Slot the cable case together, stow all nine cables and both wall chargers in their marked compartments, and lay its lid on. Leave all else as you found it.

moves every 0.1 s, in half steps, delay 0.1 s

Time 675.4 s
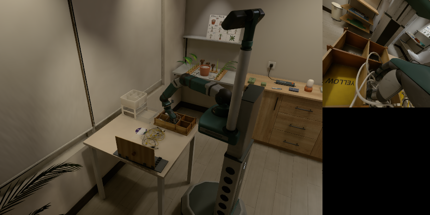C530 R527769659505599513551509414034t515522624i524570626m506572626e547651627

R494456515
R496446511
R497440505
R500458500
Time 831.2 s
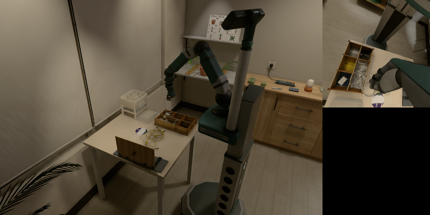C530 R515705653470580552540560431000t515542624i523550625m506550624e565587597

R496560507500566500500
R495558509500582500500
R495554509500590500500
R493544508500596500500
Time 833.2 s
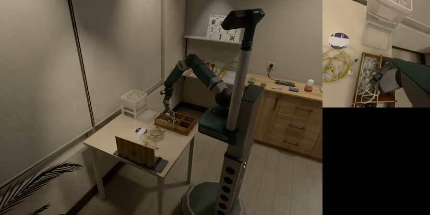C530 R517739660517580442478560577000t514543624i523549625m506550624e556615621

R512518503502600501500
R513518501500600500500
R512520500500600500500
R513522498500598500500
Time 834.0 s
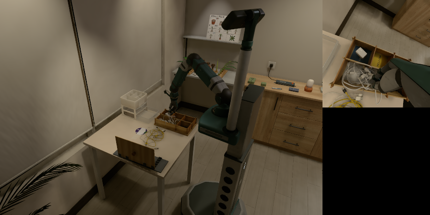C530 R519746661448580469570560539000t514544624i523549625m506550624e557614622

R507526492490598485500
R504526493489596480500
R501526494487594474500
R500534493489588468500
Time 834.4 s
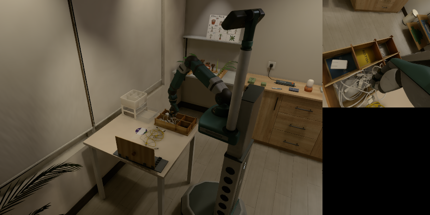C530 R521753660450587505583549473000t514544624i523549625m506550624e553620623

R499544495488578465500
R498552499486550469500
R498558503484522477500
R498562503482504483500
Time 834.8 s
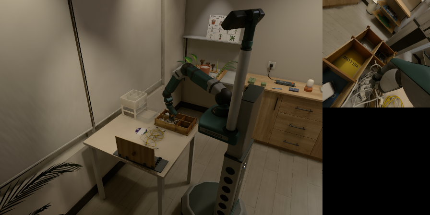C530 R521763660474596511574527439000t514544624i523549625m506550624e548637625

R498560503483500485500
R499538502489500491500
R500516500
hold
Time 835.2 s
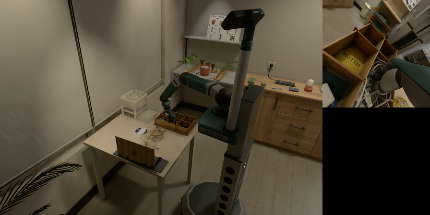C530 R521771660481598502576516437000t514544624i523549625m506550624e547651627

R500500500
hold
hold
hold
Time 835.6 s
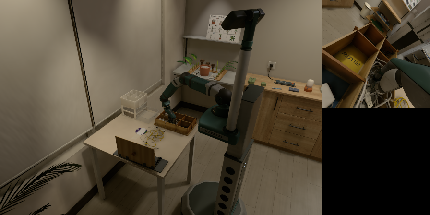C530 R521771660481598503576516437000t514544624i523549625m506550624e547651627

hold
hold
R499498502
R496494502t503511495i499496498m500497498
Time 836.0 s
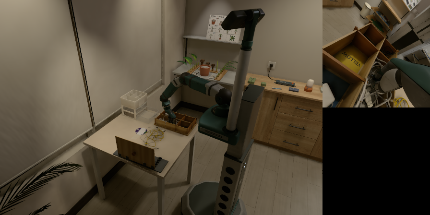C530 R521771660481598503576517437000t514544624i523549625m506550624e547651627

R495492504t502496499i501506500m501508500
R496492502t501482501i501514501m501514501
R495492504t501479501i501519501m500519501
R494490506t501479501i500517500m500515501
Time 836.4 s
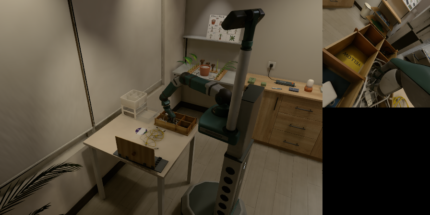C530 R520770661481598503576517437009t515535624i524558625m507560625e547650627

R494488506t500490500m500507500
R495486504t500497500i500504500
R496480502t500501500
R496474502
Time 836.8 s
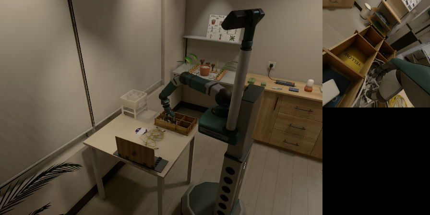C530 R519767662481598503576517437034t515522624i524571625m506571625e546649627

R496466502500498500500
R496464502
R494460506
R493460508
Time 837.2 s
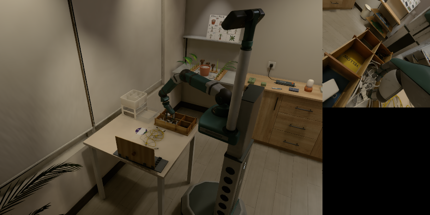C530 R518759663481598503576517437033t515523624i524571625m506571625e547643626

R497472505
hold
hold
hold
R500460500
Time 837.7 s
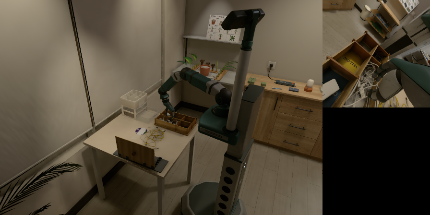C530 R518756663481598502576517437033t515523624i524571625m506571625e547641626

R502424501499498502500
R507410504497480512500
R516426509492458525500
R521450515490434538500
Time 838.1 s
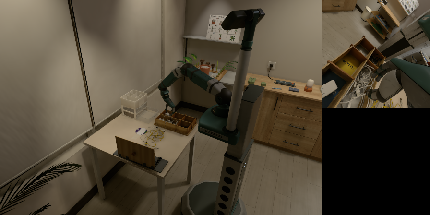C530 R518742664475597499580521444033t515523624i524571625m506571625e551626624

R527474518491418543500
R525490517494408545500
R522494518498406543500
R520496517501404538500
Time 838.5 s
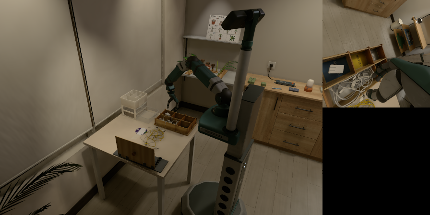C530 R523736666455585472589545494033t515523624i524571625m506571625e559617625

R520494517503402534500
R519494516508402530500
R516494516510400527500
R514494513512400523500
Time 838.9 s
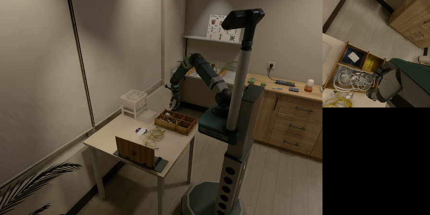C530 R527735669462577448565562544033t515523624i524571625m506571625e563615626

R514494513514398520500
R512492512514398515500
R511492509516398512500
R512492507518400508500
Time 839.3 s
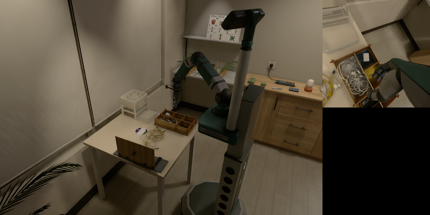C530 R531734671499579439502561579033t515523624i524571625m506571625e566611625

R511492504520406505500
R508494502512438503500
hold
R500500500500496500500
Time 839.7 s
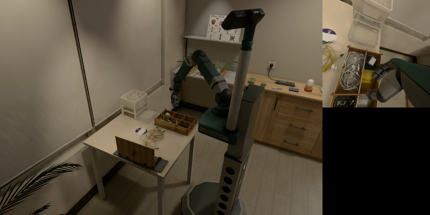C530 R534733673525586455459552575033t515523624i524571625m506571625e566609624

R500500500
R494500494500498500500t500504500i500496500m500496500
R465510473500490500500i499498500m500498500
R432520446500482500500i500497500m500497500
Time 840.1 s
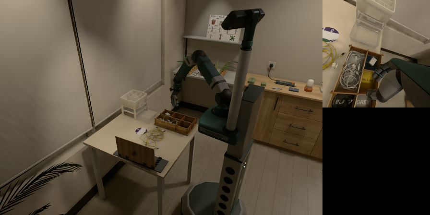C530 R533733672526586455457552574029t515525624i524569625m506569625e565609623

R413526431500478500500t500505499i500497499m500498499
R411526427500476500500t500499500i500499500m500501500
R412526428500474500500t500505499i500497499m500498499
R411524430500476500500t500498500i500501500m500501500
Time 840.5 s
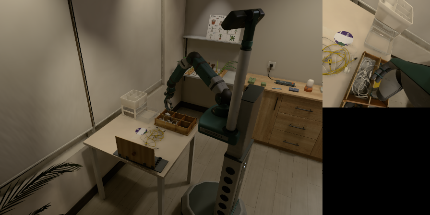C530 R518737660532586460447552567024t516528624i524567625m506567624e556611619

R411526427500476500500t500504500i500499500m500498500
R416524433502478501500t500508498i499497499m500496499
R447514455502486501500t501511497i499495499m500495499
R478504482t500495501i500502501m500502501
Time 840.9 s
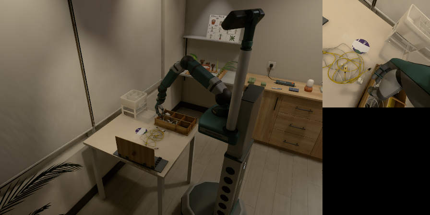C530 R499743645539586467435552556016t516534623i523564624m506564624e544616611

R499500497500500500500
Rt499491502
R500502500500506500500t499498501i501500500m500501500
R494512506496540500500t500505499i500497499m500497499
